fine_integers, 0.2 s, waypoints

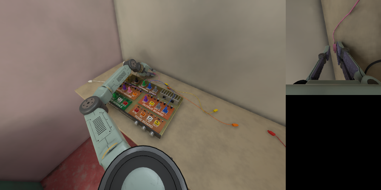R 947 -81 29, 46 -68 -57, -32 47 -82, 19. Base. Camera 234 0 548, 67 0 -75, 0 -100 0
94692,-8130,2938,-7560,24549,-12872,1931,0,0,0

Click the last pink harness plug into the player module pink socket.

94492,-7778,2882,-7590,24555,-12841,1927,11,13,0
